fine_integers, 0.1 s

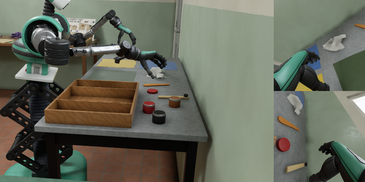R 601 -279 984, 63 -21 -75, 63 71 33, 85, tips 15 -3 124, 21 96 126, 4 97 125, -12 97 122, -28 98 106. L 516 287 1029, 0 1 -100, -100 8 0, 85, tips 15 3 124, 21 -96 126, 4 -97 125, -12 -97 122, -28 -98 106. Base. Camera 266 -1597 1325, 17 93 -32, 99 -17 3
60134,-27896,98414,9860,22074,902,8463,1525,-310,12441,2100,9570,12558,401,9735,12529,-1247,9745,12165,-2815,9777,10578,51570,28664,102851,-21267,23016,21,8455,1530,308,12442,2096,-9570,12558,406,-9723,12527,-1244,-9742,12157,-2816,-9803,10569,0,0,0

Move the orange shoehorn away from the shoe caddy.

60903,-28220,97940,9305,22657,830,6464,1525,890,12441,2100,8470,12558,401,8535,12529,-1247,8545,12165,-2715,8977,10878,52721,24995,101914,-19922,23964,26,6457,1530,-892,12442,2096,-8471,12558,406,-8523,12528,-1244,-8542,12157,-2716,-8803,10969,-1,-5,1
